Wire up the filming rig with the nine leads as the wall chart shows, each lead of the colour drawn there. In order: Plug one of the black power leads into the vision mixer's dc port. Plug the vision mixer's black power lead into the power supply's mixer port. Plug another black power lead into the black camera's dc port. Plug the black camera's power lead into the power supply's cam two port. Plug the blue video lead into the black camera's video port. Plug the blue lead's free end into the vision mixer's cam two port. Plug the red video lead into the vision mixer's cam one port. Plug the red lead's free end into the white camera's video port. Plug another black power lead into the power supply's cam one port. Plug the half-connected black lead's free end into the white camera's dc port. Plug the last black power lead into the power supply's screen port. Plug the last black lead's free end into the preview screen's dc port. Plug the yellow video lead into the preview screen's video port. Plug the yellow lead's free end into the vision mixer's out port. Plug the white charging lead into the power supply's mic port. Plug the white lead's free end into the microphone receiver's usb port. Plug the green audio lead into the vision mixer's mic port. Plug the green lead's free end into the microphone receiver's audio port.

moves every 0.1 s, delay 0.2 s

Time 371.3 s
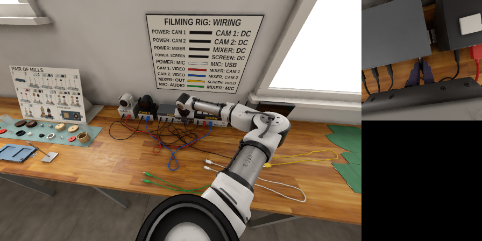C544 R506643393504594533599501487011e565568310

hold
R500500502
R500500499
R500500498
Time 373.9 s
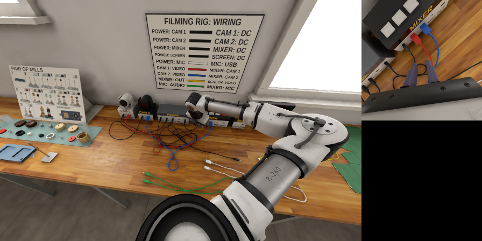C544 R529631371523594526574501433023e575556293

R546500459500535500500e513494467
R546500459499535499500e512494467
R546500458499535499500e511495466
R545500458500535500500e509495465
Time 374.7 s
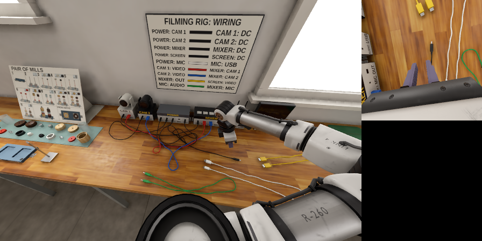C544 R566631338534594496486501401023e585551265

R514514487500512499500
R504512496500504499500
hold
hold
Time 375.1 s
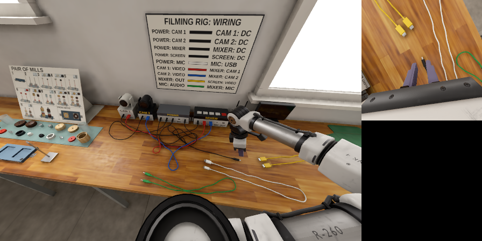C544 R575635329532594487460500408023e587553256

hold
R498510501500496500500e500501502
R497521501500492500500e501507504
R496527501500490500500e503513503
R496527501500492500500e503514504
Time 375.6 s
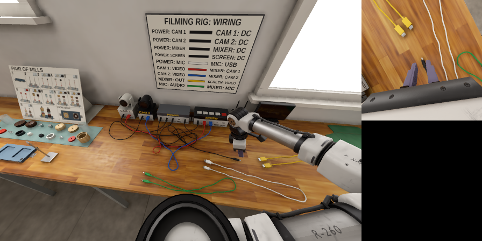C544 R575636329532594487461500408023e588554257

R497524501500495500500e502512505
R498520501
R500516500500499500500
R501513500
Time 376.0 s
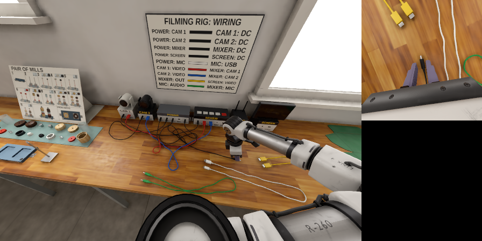C544 R573647329533594490472500404023e588558258

R500508500
R500505500
hold
hold
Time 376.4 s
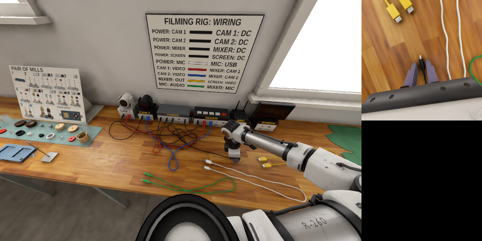C544 R573651330534594491473500404022e589561260

R500505500500500501478
hold
hold
hold
hold
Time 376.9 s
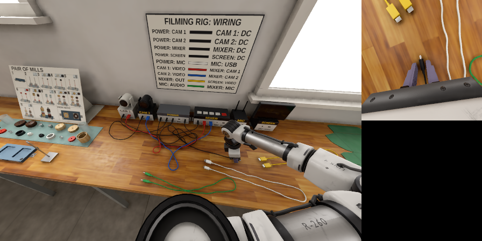C544 R573651330533594491473501404016e589561259

hold
R500499500
R500488500
R500475500e497483496
R500467499
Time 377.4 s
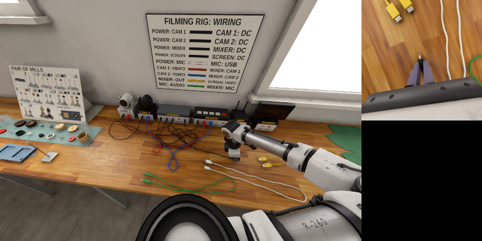C544 R573651329533594491473500404010e589561259

R504465502500496500500
R511468507499490500500
R519474512499483500500
R525485516499478500500e499493490
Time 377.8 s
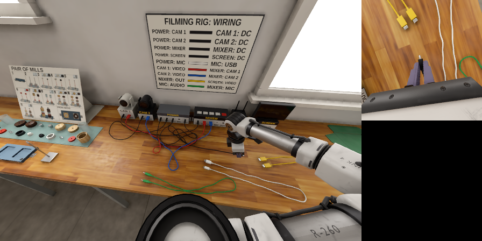C544 R574638330533594492476500403010e588555256

R528494518500474500500e500498490
R530498519500473500500e501502490
R529500519500473500500e502506490
R529500519500473500500e503509490
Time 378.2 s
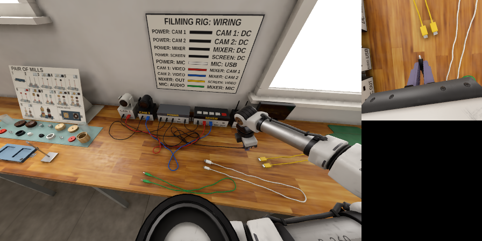C544 R584633336534594502507500400010e587551252

R529500519500472500500e503509491
R529500519500472500500e503509493
R528500519500472500500e503511495
R527500519500473500500e503513497
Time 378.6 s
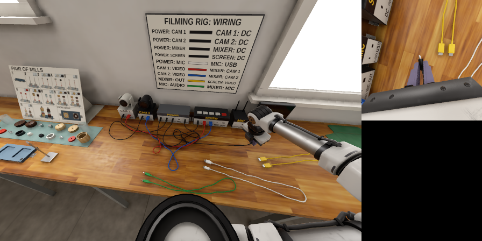C544 R596633344531594515544500410010e588554249

R527500519500473500500e503514500
R527499519500472500500e503515502
R527499519500472500500e502514505
R527499518500472500500e502516508
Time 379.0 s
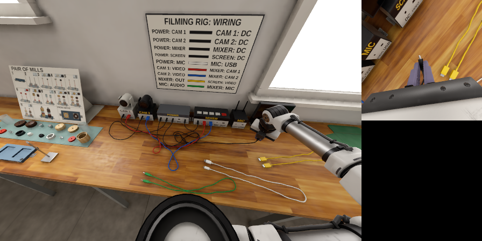C544 R607633351524594525574500432010e590559248

R527500518500473500500e502519512
R527500519501472500500e502520518
R525506520501475500500
R520515523501481500500
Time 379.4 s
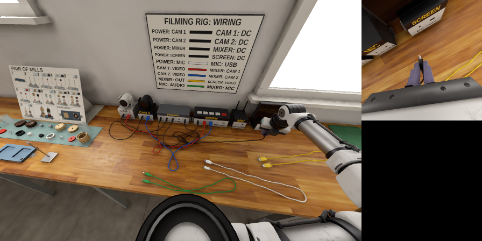C544 R618633358512594532593500464010e591566251

R513521522500488500500
R507522519
R503516512
hold
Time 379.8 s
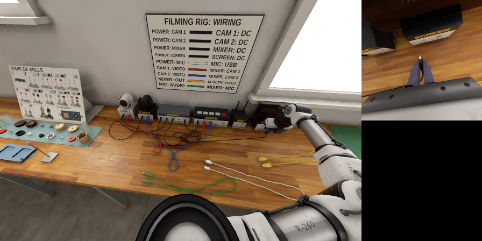C544 R625639366503594535599501488010e590575261

hold
hold
R500500500
hold
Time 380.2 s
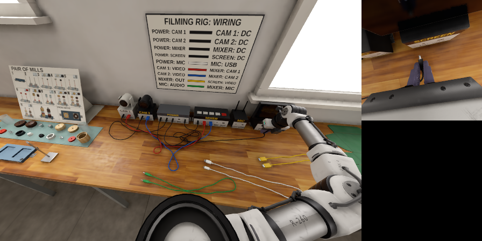C544 R626642369504594535599500487010e589578265

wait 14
R507502502
R514505505
R513505510
R507502513
R503499513e495498514
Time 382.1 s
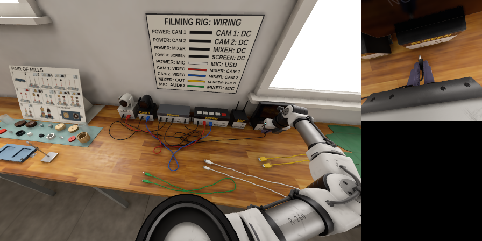C544 R628643369504594535599501487010e589579267

R502499511e496498514
R502499511501500500500e496498512
R502500511e495501511
R501500511
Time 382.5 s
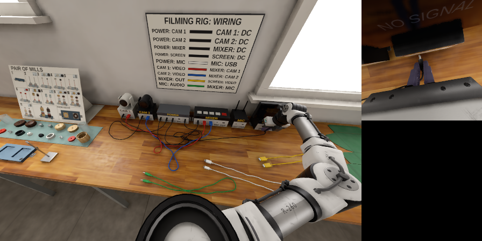C544 R630643374504594535599500487010e587578274

R501500512
R501500512
hold
hold
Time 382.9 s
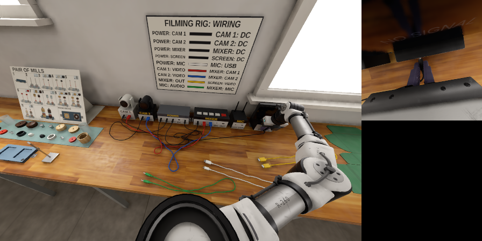C544 R631645376503594533599501488010e586581279

hold
R500499502
R500499499
R500499498
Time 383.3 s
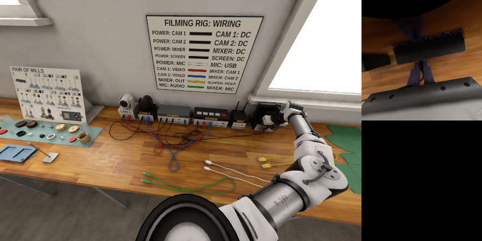C544 R631645377503594533599501487010e585581280

hold
R499499498500500500500
hold
hold
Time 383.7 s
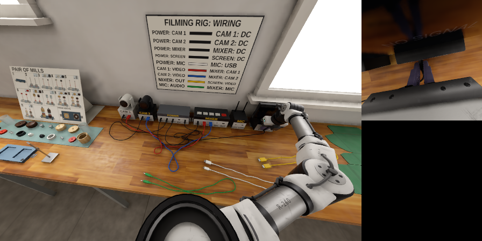C544 R631645377504593535599500487010e586581277

R500499498500500500513
hold
hold
hold
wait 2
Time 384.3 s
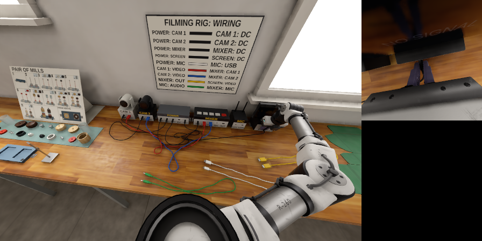C544 R631645377505593536599500487010e586581276

hold
hold
R499490497
R498479492499499500507
R497471487499493500500
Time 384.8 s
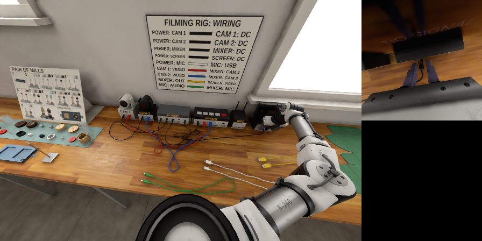C544 R631645376505593535599500487023e586581276

R494473482500486501500
R491483475500477501500
R489494469499470500500e507500474
R487500466499466500500e506502475
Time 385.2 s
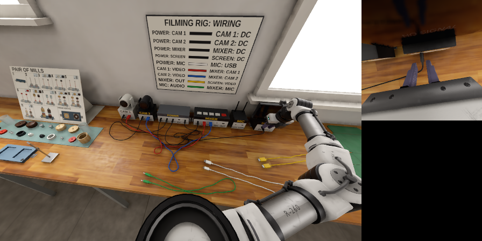C544 R630635372501594535600500496026e588577271

R487501465499465500500e504502476
R487501464499465501500e503504479
R487501464499466501500e502504480
R487501463499466501500e502503482
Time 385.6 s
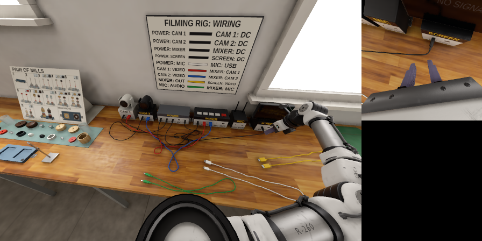C544 R625634359487594532592500539030e590577261

R487501463499465501500
R488500463499465500500
R489500463500465500500
R489500463500466500500e501498484
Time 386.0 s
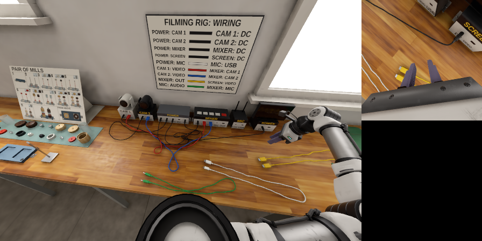C544 R620633345473594522564500577030e591578253

R489500463499466501500e500496485
R490500463499466500500e500495484
R491502466499469500500
R494507475499478500500
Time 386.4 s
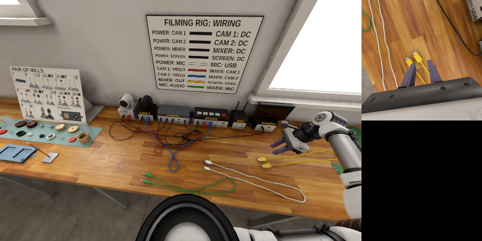C544 R615634330467594508522500598030e591579246

R496511487499487501500
R499510495
R500504499500498500500
hold
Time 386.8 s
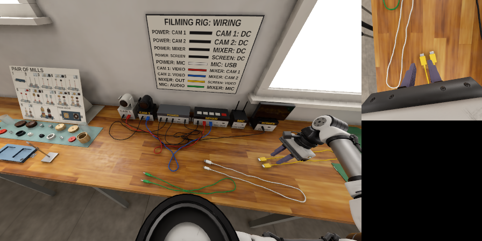C544 R612635320466594496489500599030e591579241

hold
hold
R499510501500501500500
R499520501
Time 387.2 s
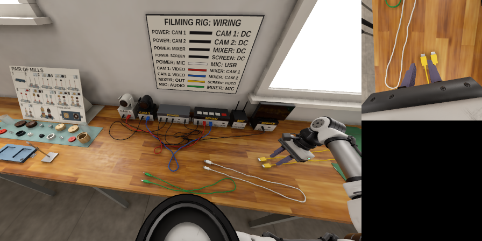C544 R612636319466594496487500599030e591579241

R499528501500501500500e499513500
R500527501500501500500e499511501
R500524500e499511501
R500520500e499509500
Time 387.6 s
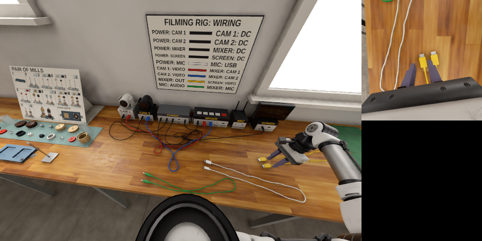C544 R612645319466594496489500599030e591583241

R500516500
R500513500
R500508500
hold
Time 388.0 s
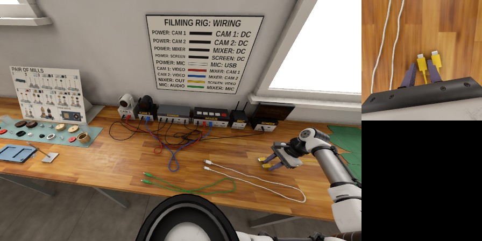C544 R611652320466594496489500599030e591587242

hold
R500503500500500500470
hold
hold
hold
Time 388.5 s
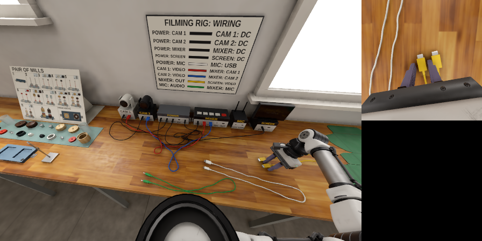C544 R612653320466594497489499599030e591588242

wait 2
R500497499
R500487499
R500475500
R500468500
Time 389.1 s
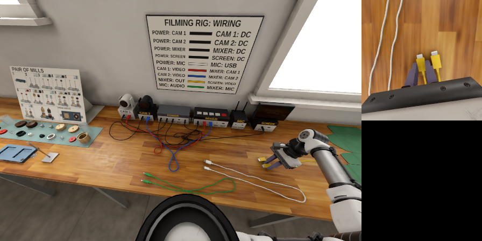C544 R611653320466594497489499599019e591588242

R501468503499504500500e501482501
R504469508500510500500e502482505
R507475514500516500500e501487507
R509483518500521500500e500494507
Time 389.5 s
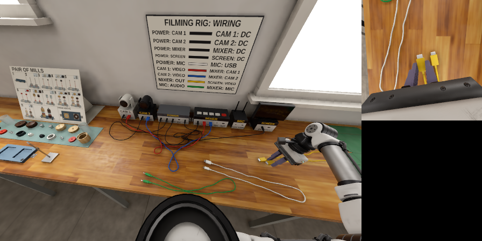C544 R612642320466594497491500600019e591583241

R510492521500525500500e500496507
R511497522501526500500
R512499521501526500500
R512499521501525500500
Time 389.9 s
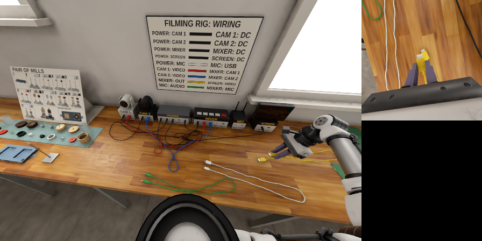C544 R615635327466594506518500598019e591579244

R512500521500525500500
R512500522500526499500e500497507
R512500521500526499500
R513500520500526499500
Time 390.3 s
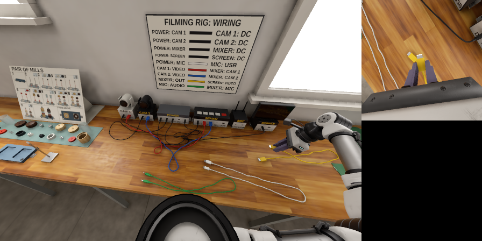C544 R620634335470594517551500586019e591579248

R513500520501525500500
R513500521501525499500
R513500521500526499500e499494508
R513499520500526499500
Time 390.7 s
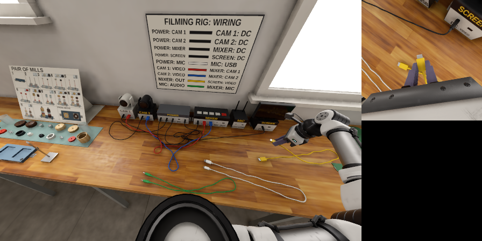C544 R625633343478594526578500563019e591578251

R513499520500526500500
R513500519501526500500
R513501520501526500500
R513502521500525499500e498496518
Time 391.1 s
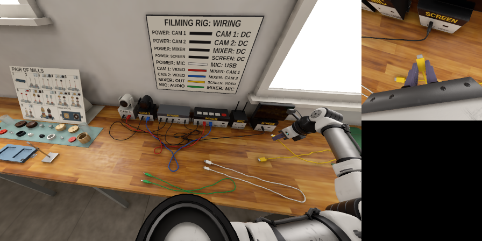C544 R630634351489594532595500531019e591577255

R512507523500522499500e496496521
R511515524500517499500
R508521522501511500500
R504521518
